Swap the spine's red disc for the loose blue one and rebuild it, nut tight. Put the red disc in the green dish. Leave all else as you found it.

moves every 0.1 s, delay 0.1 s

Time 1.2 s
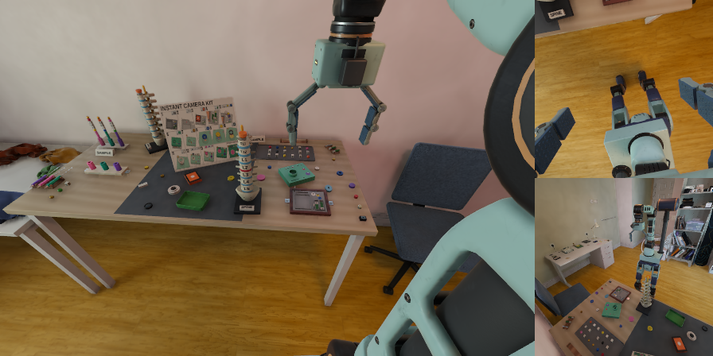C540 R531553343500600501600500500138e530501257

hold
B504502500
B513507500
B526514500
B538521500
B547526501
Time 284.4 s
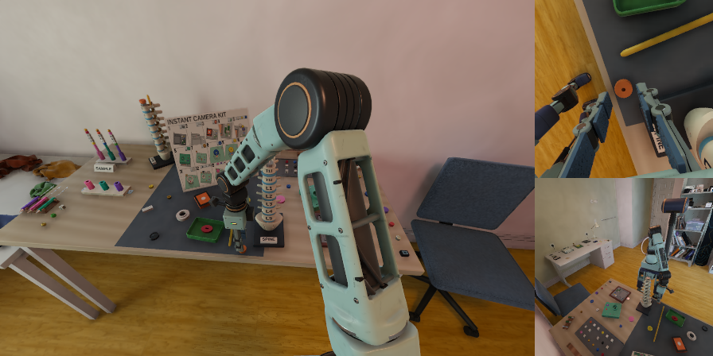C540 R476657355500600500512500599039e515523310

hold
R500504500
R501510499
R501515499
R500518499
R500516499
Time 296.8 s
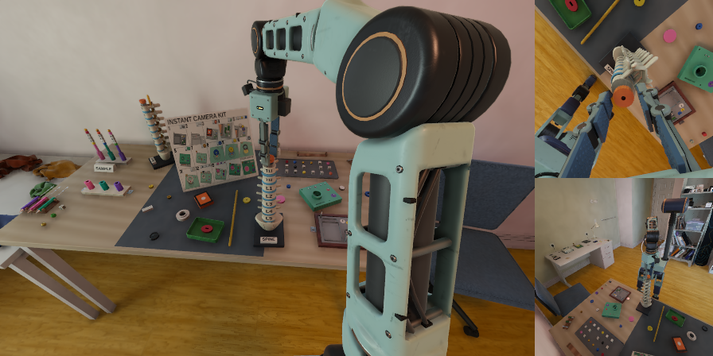C540 R501580376500600500541500591038e528510292

R500500500500444500500
R500500500500444500500
R500500500500445500500
R500500500500452500500
R500500500500465500486
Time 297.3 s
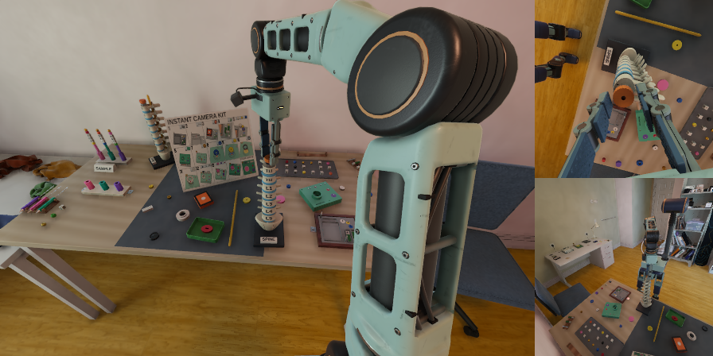C540 R501580376500600500443500582038e532511293

R501500500500493500500
R500500500500522500500
R499500500500542500500
R500500500500552500500
R500500500500555500500
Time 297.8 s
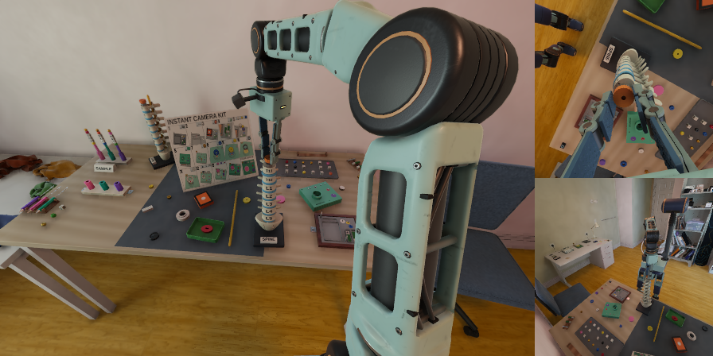C540 R501580376500600500438500578028e531511293

R500500500500556500496
R500500500500556500500
R500500500500556499500
R500500500500555499500
R500500500500556499500
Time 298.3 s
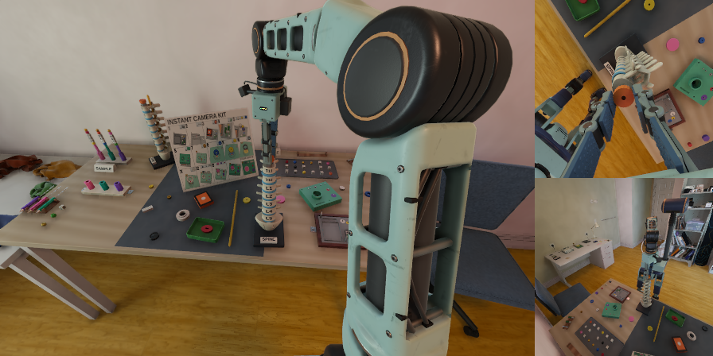C540 R501580376500600500545500589027e528510292

R500500501500555500500
R500500501500556500500
R500500501500557499500
R500500501500556499500
R501500501501556499500
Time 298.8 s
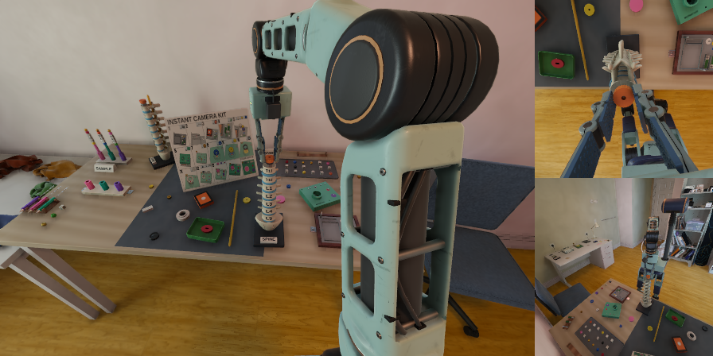C540 R501580376500600499600500506027e524510292

R501500501501556499500
R501500501501556499500
R501500501500556499500
R501500501500557499500
R501500500500556499500
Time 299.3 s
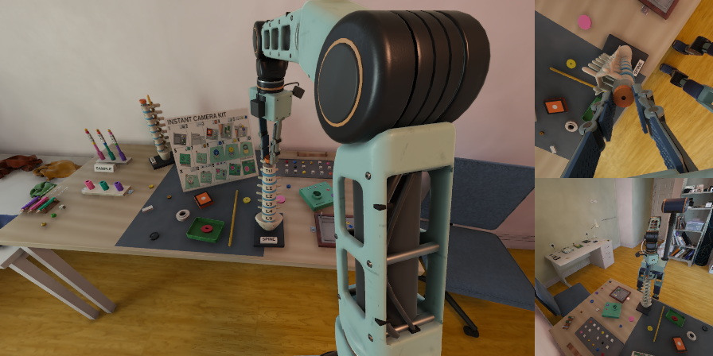C540 R501580376499600500565501424027e522510291

R501500500500555498500
R501500500500555499500
R501500500500548499500
R501500500500538499500
R501500500500522499500
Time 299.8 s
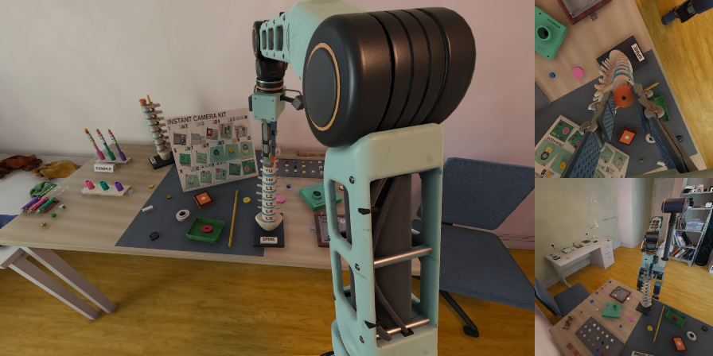C540 R501580376500600500462500407027e518510290

R501500500500507500500
hold
hold
R501500500500485500510
R501500500499469500500
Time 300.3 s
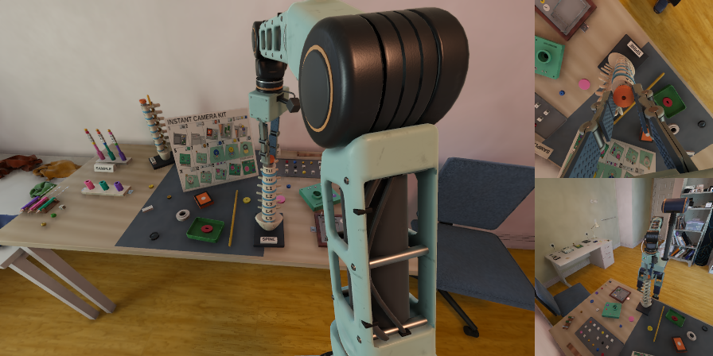C540 R501580376500600500444500417027e518510290

R501500500499457500500
R500500500500449500500
R500500499500444501500
R500500499500444501500
R500500500500444500500
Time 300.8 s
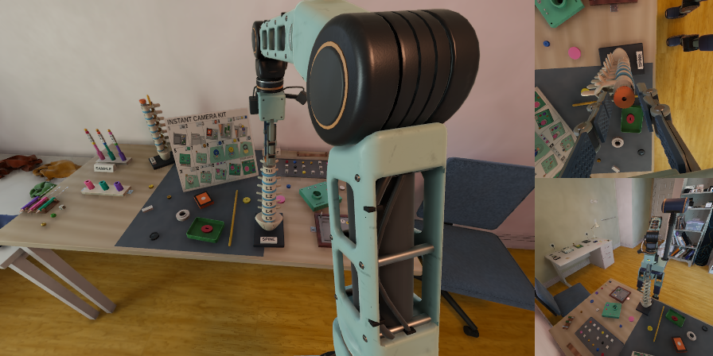C540 R501580376500600500521500402037e520510290

R499500500500444500500
R499500500499445500500
R500500501499443500500
R500500501500444501500
R500500500500444501500
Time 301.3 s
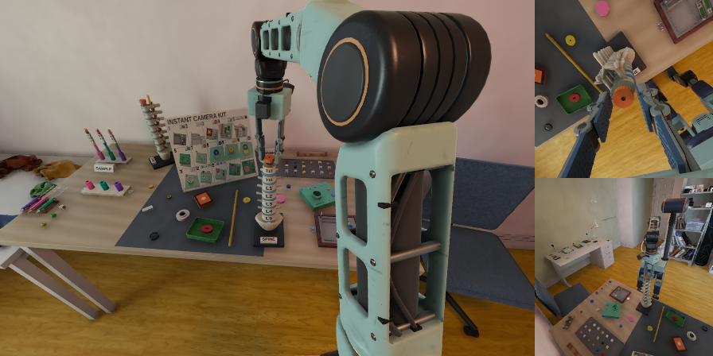C540 R501580376500600500595500469037e523510291

R500500499500444500500
R500500500500444500500
R500500500500444500500e509501504
R500500500500444500500
R500500500499444500500
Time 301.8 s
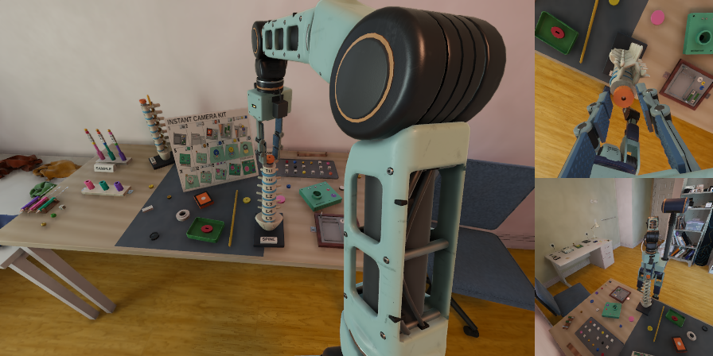C540 R501580376500600500575500567037e527510292

R500500500499444500500
R500500500500444501500
R500500500500444501500
R500500500500444500500
R500500500500446500500
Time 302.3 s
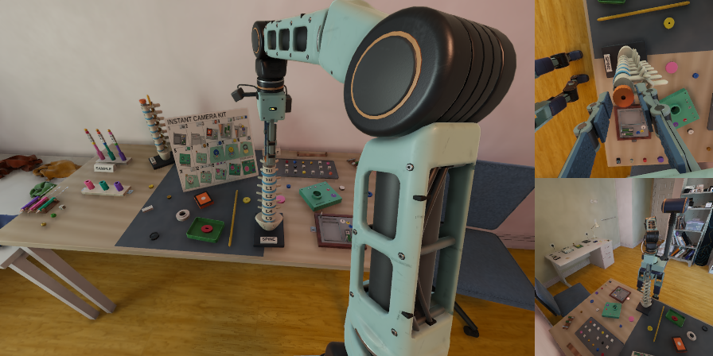C540 R501580376500600500480500598037e530510293

R500500500500452500500
R500500500500465500487
R500500500500493500500
R500500500500522500500
R499500500500542500500
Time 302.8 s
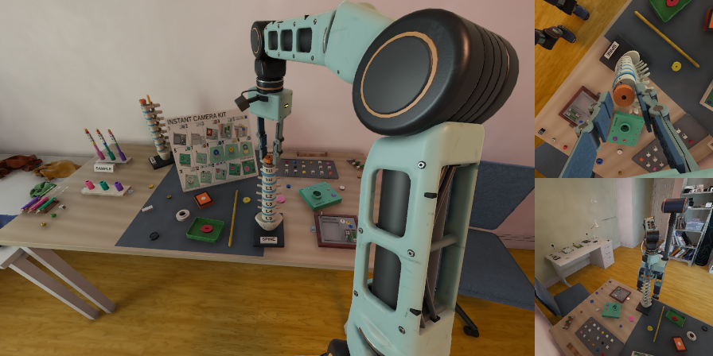C540 R501580376500600500423500564031e533511294

R500500499500552500500
R500500500500556500500
R500500500500557499497
R500500500500556499497
R500500500500556500497
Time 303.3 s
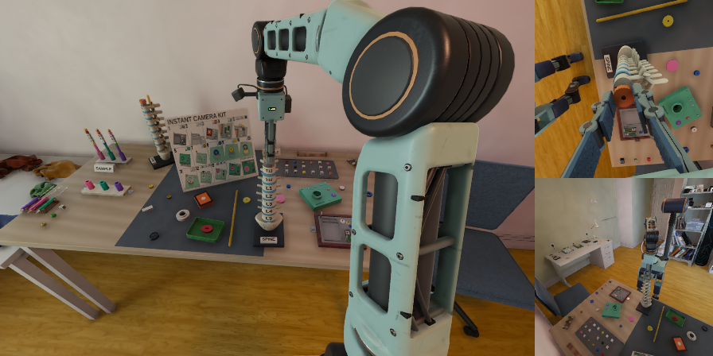C540 R501580376500600500504500600027e529510293

R500500500501556500497
R500500500500556499497
R500500501500555499500
R500500501500556499497
R500500501501557499500
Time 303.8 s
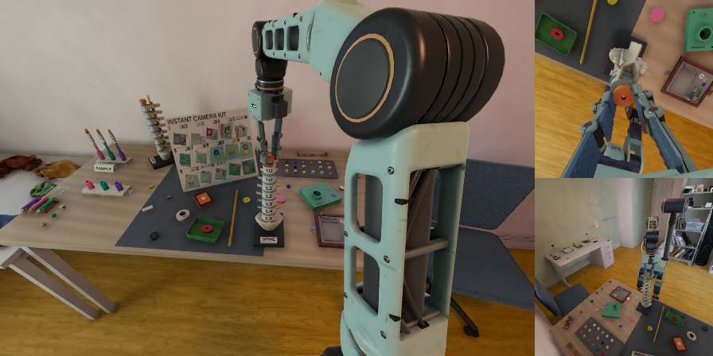C540 R501580375500600500588500547027e526510292

R500500501501556499500
R501500501500556499500
R501500501500556499500
R501500501500556499500
R501500501501556499500
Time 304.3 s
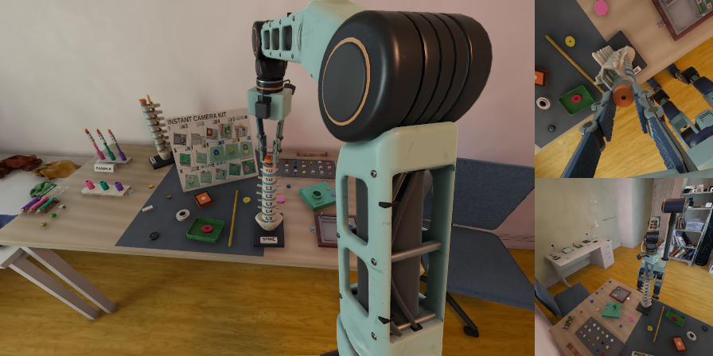C540 R501580375500600500585500447027e523510291

R501500501501556499500
R501500501500556499500
R501500500500556499500
R502500500501555499500
R502500500501548500500
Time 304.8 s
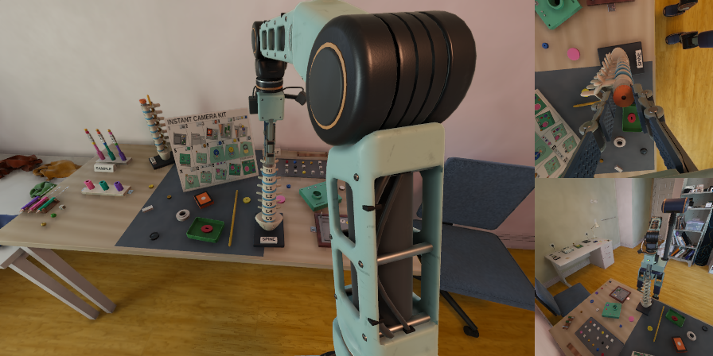C540 R501580376500600500497500400027e519510290

R502500500500538500500
R501500500500522499500
hold
hold
hold
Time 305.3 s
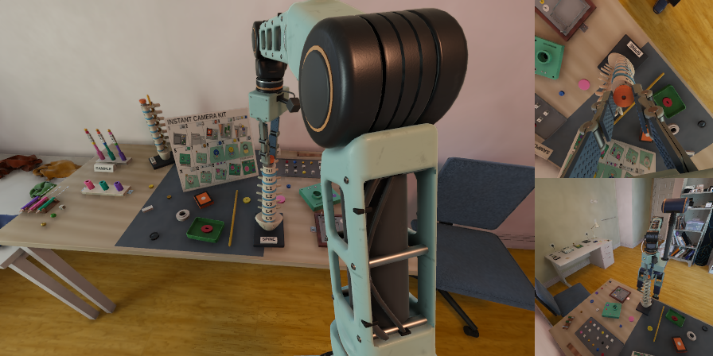C540 R501580376500600500444500417027e518510290

R501500500500485500511
R501500500500469500500
R501500500500456500500
R500500499500448500500
R500500499500444500500
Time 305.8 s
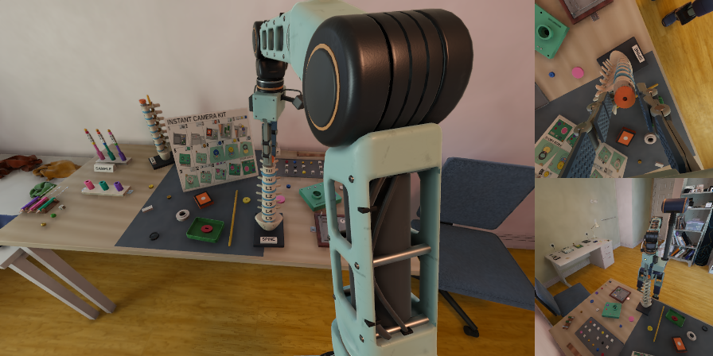C540 R501580376500600500481500402038e519510290

R499500500500444500500
R500500501499445500500
R500500501499444500500
R500500500500444501500
R500500499500444501500
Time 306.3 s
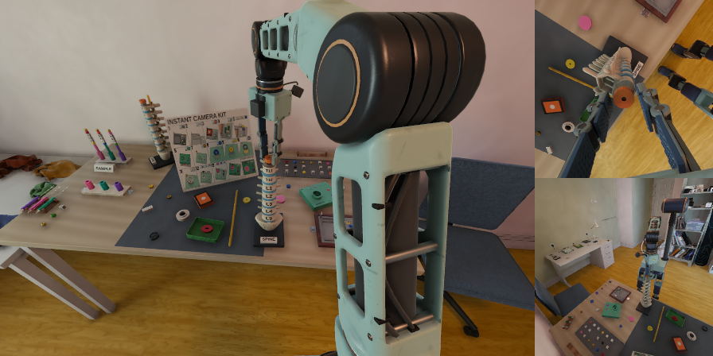C540 R501580376500600500567500426038e522510291

R500500499500444500500
R499500500499444500500
R500500501499444500500
R501500501500445501500
R500500500500445501500
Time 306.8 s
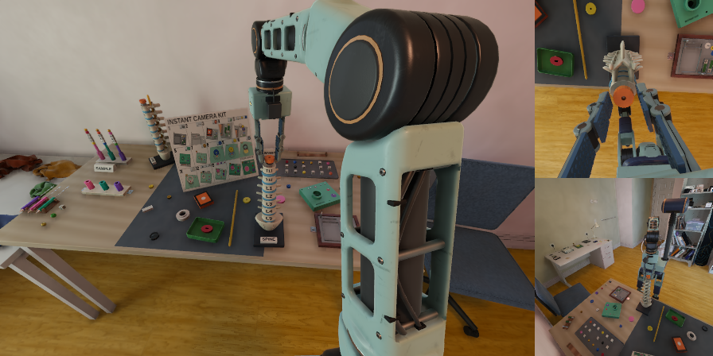C540 R501580376500600500598500522038e525510292

R500500499500444500500
R500500500500444500500
R500500500500444500500
R500500500500445500500e510501504
R499500500500445500500
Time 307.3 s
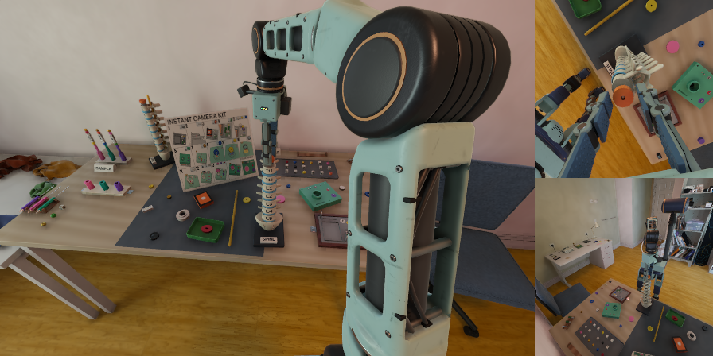C540 R501580376500600500521500598038e528510292

R501500500500444500500
R500500500500445500500
R500500500499452501500
R500500500499465500486
R500500500500493500500
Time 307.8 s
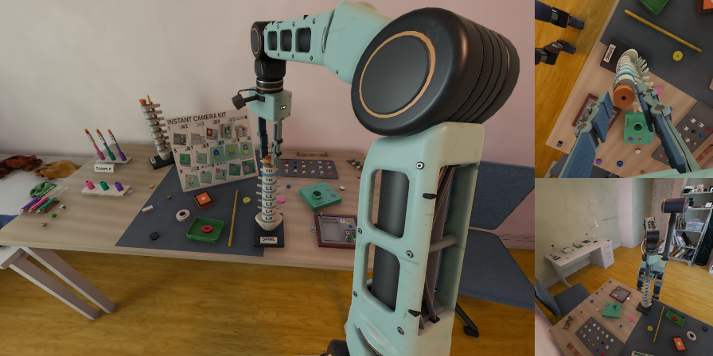C540 R501580376500600500435500576038e533511294

R499500500501522500500
R500500499500542500500
R500500499500553500500
R500500500500556500500
R500500500500556499500
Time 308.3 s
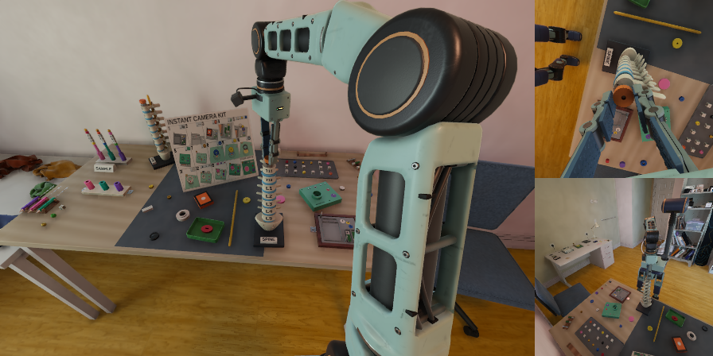C540 R501580376500600500454500589027e531510293

R500500500500556499500
R500500500500556499500
R500500500501555500500
R500500500501555499500
R500500501500556499500
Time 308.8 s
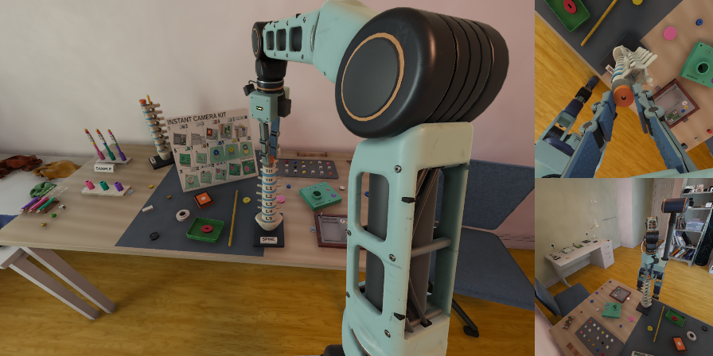C540 R501580375500600500562500578027e528510292

R500500501500556499500
R500500501501556499500
R500500501501556499500
R501500501500556499500
R501500501500555499500
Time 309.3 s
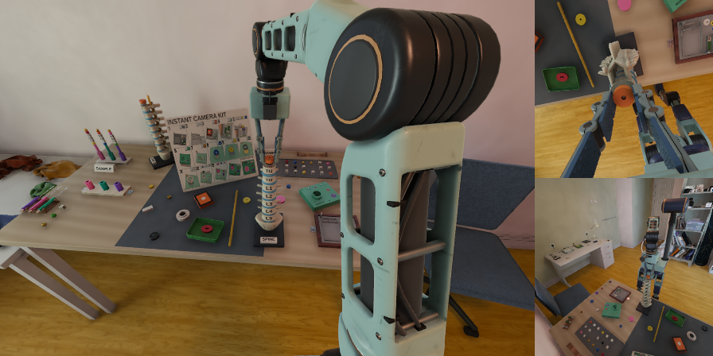C540 R501580375499600500599501486027e524510291

R501500501500556499500
R501500501500556499500
R501500501500556499500
R501500501500555499500
R501500500500557499500
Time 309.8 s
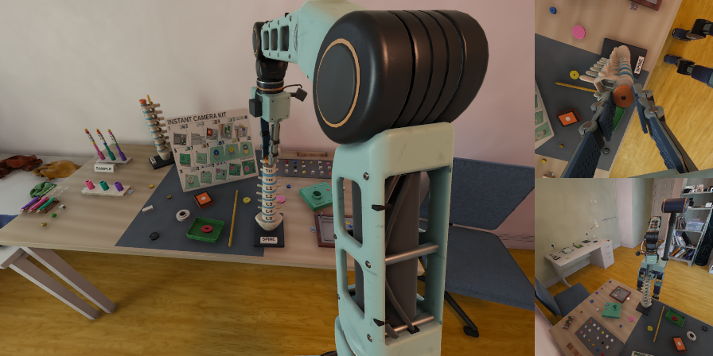C540 R501580376499600500547501412027e521509290

R502500500500555499500
R502500500500548499500
R502500500500537499500
R501500500500521499500
R501500500500507499500
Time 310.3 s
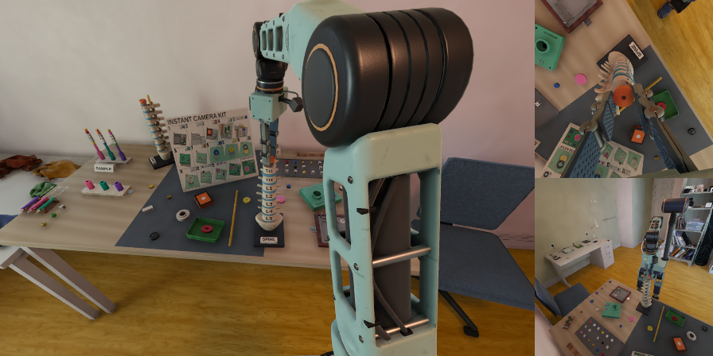C540 R501581376499600500450500413027e518510290

hold
hold
R502500499500485500511
R502500499500469500500
R501500500500456500500
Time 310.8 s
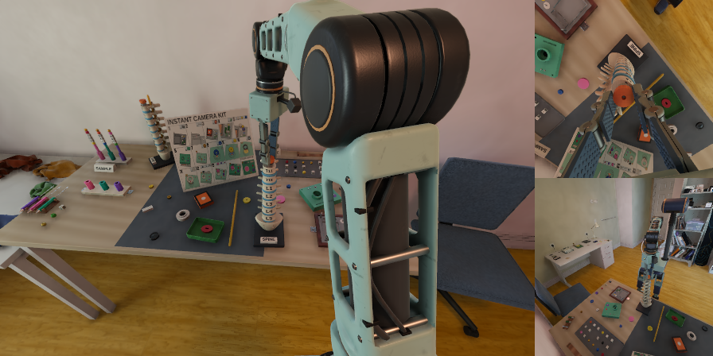C540 R501581376499600500451500413027e518510290

R499500500500448500500
R499500500500444500500
R500500500500444500500
R500500500500444500500
R500500500499444500500
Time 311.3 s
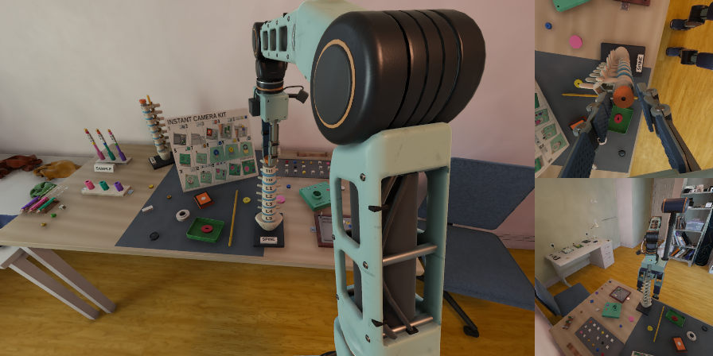C540 R501581376500600500541500409038e521509290

R500500500499444500500
R500500500500444500500
R500500500500444501500
R500500500500444501500
R500500501500445500500
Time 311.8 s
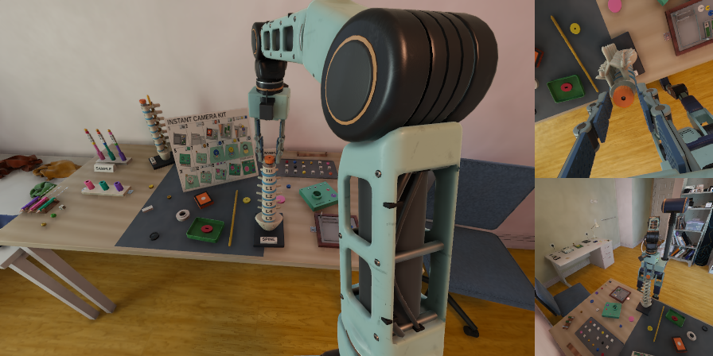C540 R501580376500600500600500490038e524510291

R500500500500444500500
R500500500499445500500
R501500500499445500500
R500500500500443500500
R500500499500444500500
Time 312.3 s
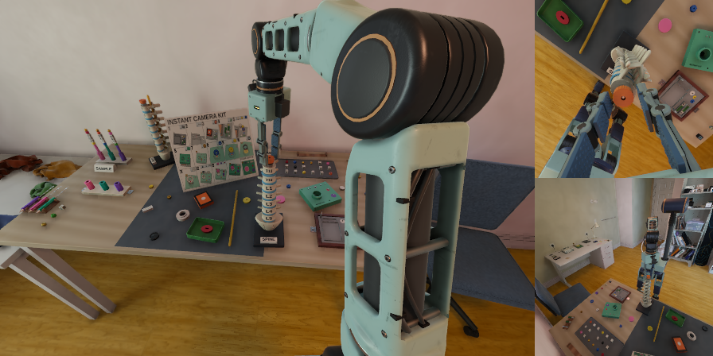C540 R501581376500600500559500580038e527510292

R500500499500444500500
R500500501500444501500
R500500501500444501500
R500500500500446500500
R500500499500453500500
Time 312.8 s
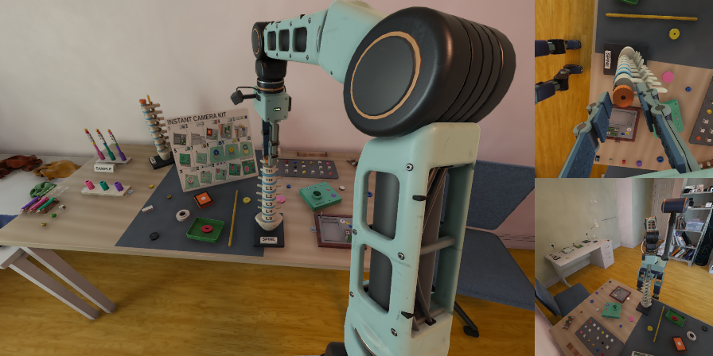C540 R501581376500600500460500592038e530510293

R500500500500465500486e508502503
R500500500500493500500
R501500500500522500500
R500500499500542500500
R500500499500552500500
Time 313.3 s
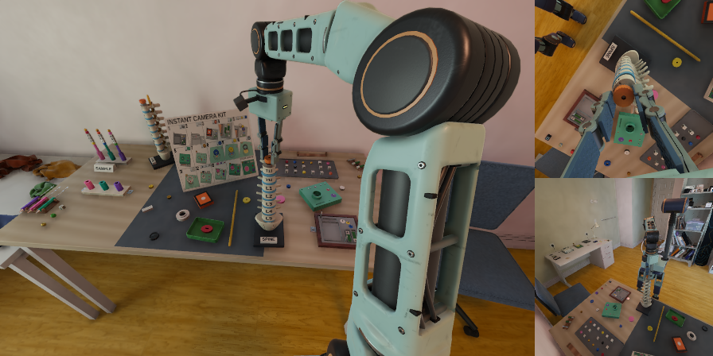C540 R501581376500600500431500573028e533511294

R500500500500555500495
R500500500500557499500
R500500500500556499500
R500500500500555500500
R500500500500556500500
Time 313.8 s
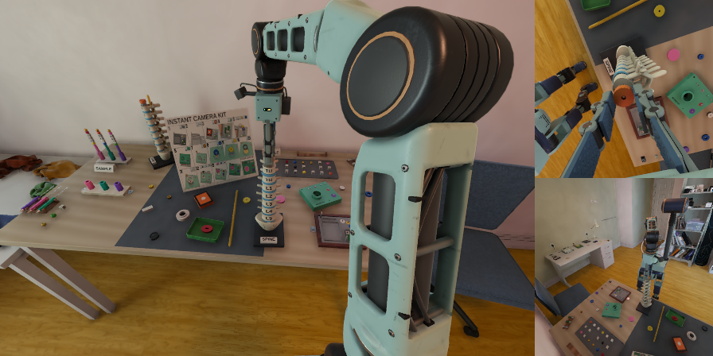C540 R501581376500600500525500597028e529510292

R500500500500557500500
R500500501500556499500
R500500501500556499500
R500500501500556499500
R500500501501556499500
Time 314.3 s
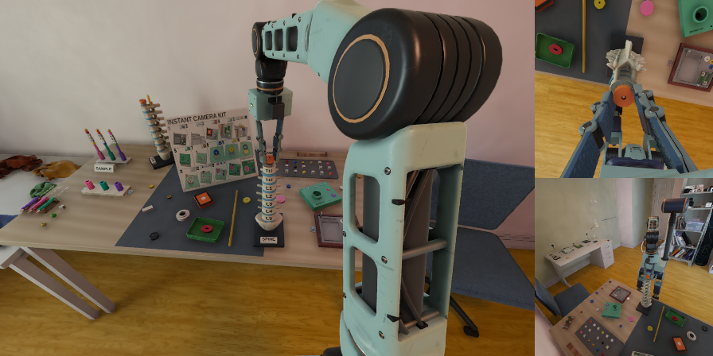C540 R501581375500600500596500527028e525510292

R501500501501556499500
R501500501500556499500
R501500501500556499500
R501500501500555499500
R501500501500556498500
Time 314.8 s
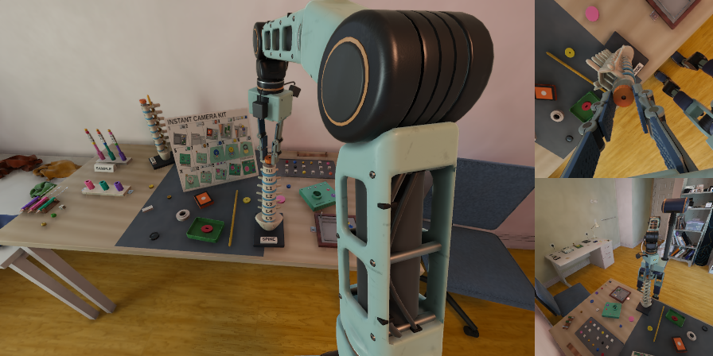C540 R501581375499600500572501431028e522509291

R501500501500556498500
R502500500500556499500
R502500500500555499500
R502500500500548499500
R502500500500538500500
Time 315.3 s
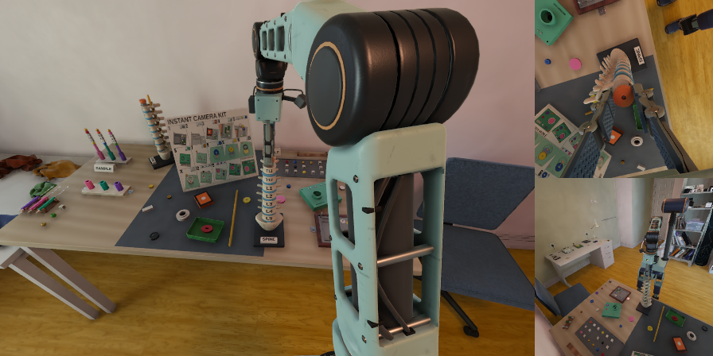C540 R501581376500600500478500403028e519510290

R502500500500521500500
hold
R502500499500501499500
hold
hold
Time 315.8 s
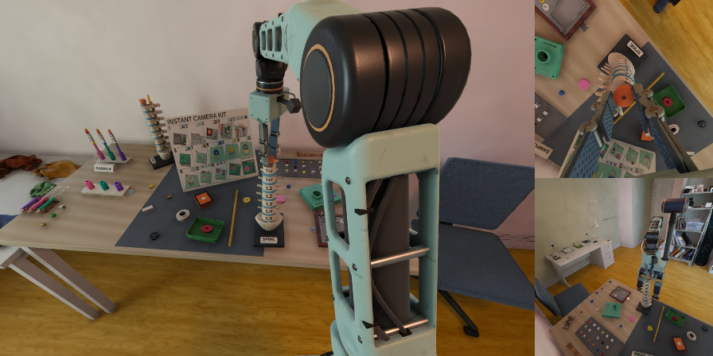C540 R501581376500600500444500417028e518510289

R502500500500485500510
R502500500499469500500
R502500500500456499500
R502500500500447500500
R502500500499444500500
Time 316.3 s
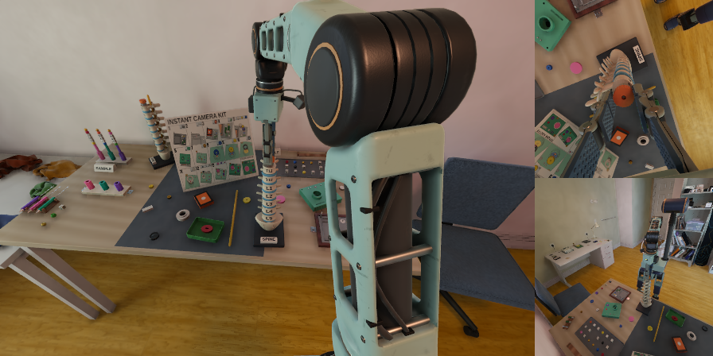C540 R501581376500600500489500401028e519510290

R502500500499443500500
R500500500500443500500
R499500500500444500500
R499500499500444500500
R500500500499444500500
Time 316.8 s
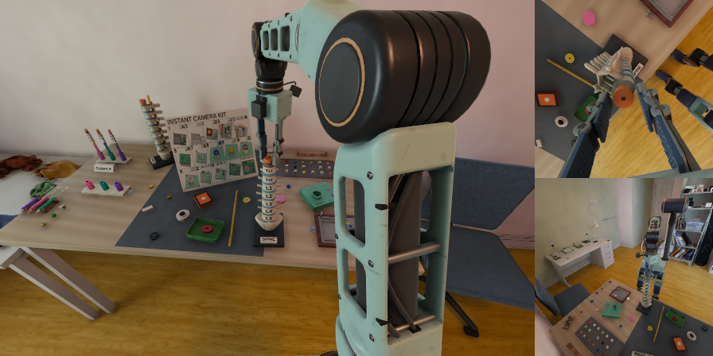C540 R501580376500600500581500441038e522510291

R500500500499444501500
R500500500499444501500
R501501500500445500500
R500500500500444500500
R500500500500444500500
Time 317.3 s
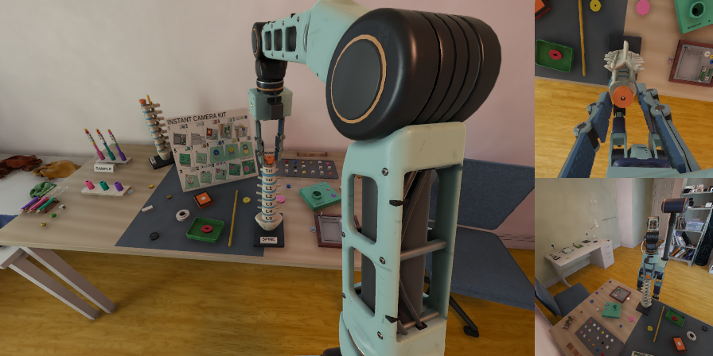C540 R501581376500600500591500541038e525510291

R500500500500445500500
R500500500500444501500
R500500500500444501500
R500500500500445500500
R500500500500444500500
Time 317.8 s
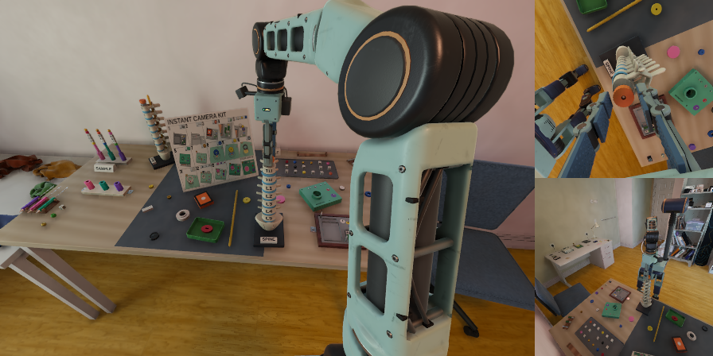C540 R501581376500600500511500599038e528510292

R500500500500444500500
R500500500500445500500
R500500500500452500500e509502504
R500499500500465500486
R501500500500493500500
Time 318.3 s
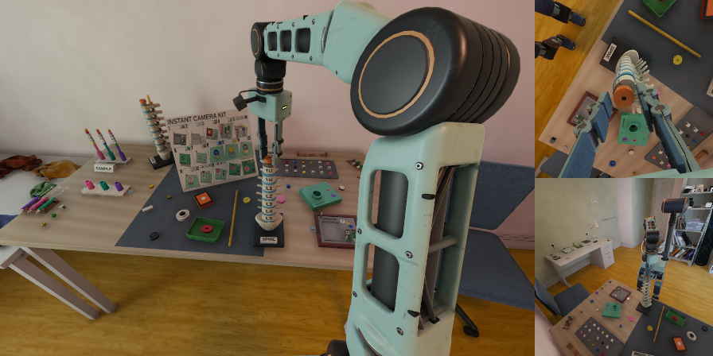C540 R501581376500600500425500567038e532511294

R500500500500522500500
R499500500500542500500
R500500499500552500500
R500500500500556500500
R500500500500556500495
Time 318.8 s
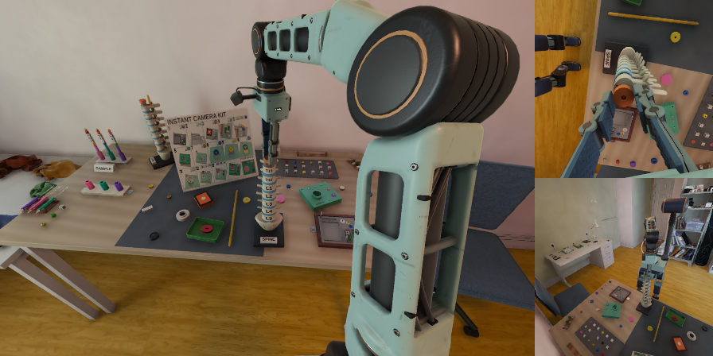C540 R501581376500600500473500596028e531510293

R500500500500556500500
R500500500500555499500
R500500500500556499500
R500500501500556500500
R500500501500556500500
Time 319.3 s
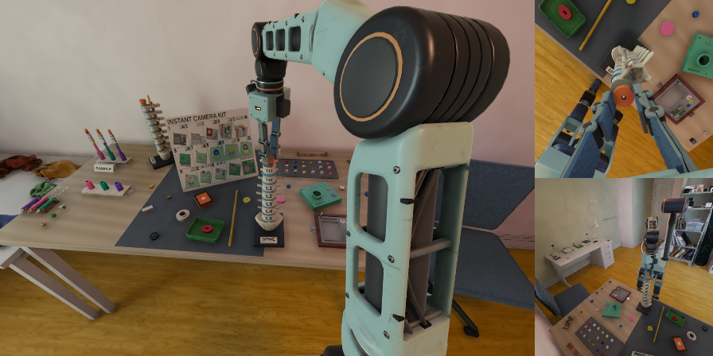C540 R501581375500600500570500572028e527510292

R500500501500556500500
R500500501500556499500
R500500501500556499500
R501500501500556499500
R501500501501556499500
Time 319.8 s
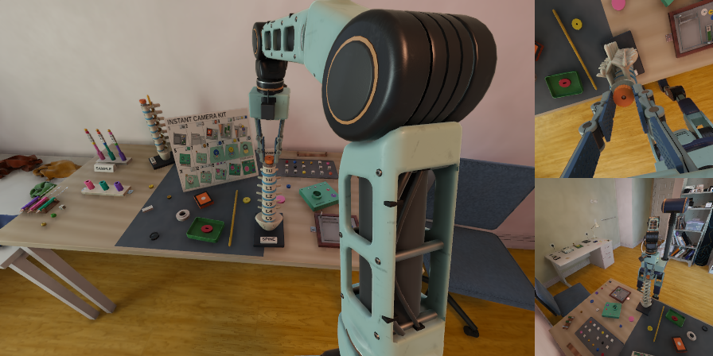C540 R501581375499600500597501475028e524510291

R501500501500556499500
R501500501500556499500
R501500501500556499500
R501500501500556498500
R501500500500556498500
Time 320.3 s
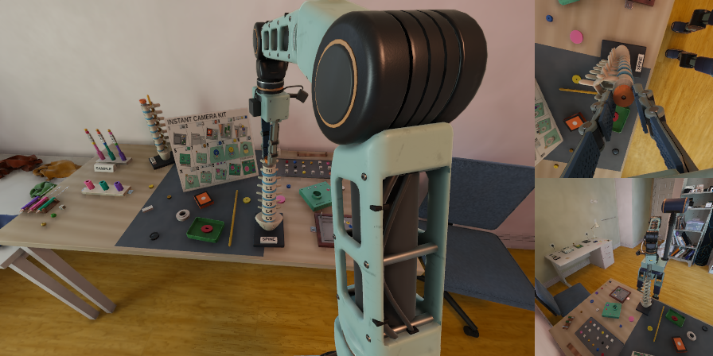C540 R500581376499600500528501404028e521509290

R502500500500555499500
R502500500500548500500
R502500500500537500500
R502500500500522499500
hold
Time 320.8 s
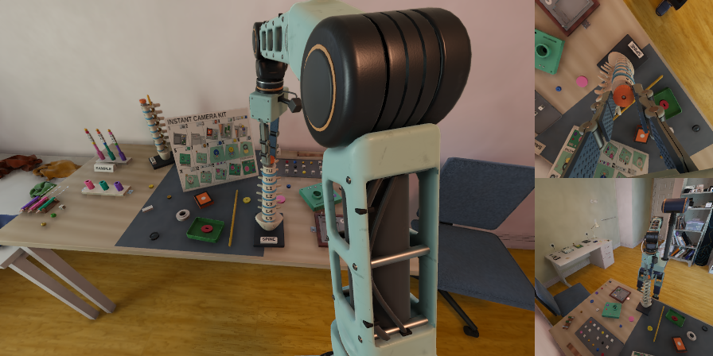C540 R501581376500600500447500415028e518510290

hold
hold
R502500499500485500510
R502500499500469500500
R501500500500456500500
